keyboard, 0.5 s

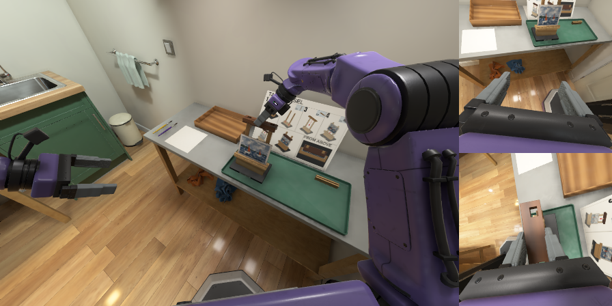R 124 358 517, -49 87 9, 51 21 83, 37. L -333 344 243, 63 65 44, 58 -1 -82, 94. Camera 631, 0 73 69, 100 0 0

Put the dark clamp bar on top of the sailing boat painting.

R> f18 x10
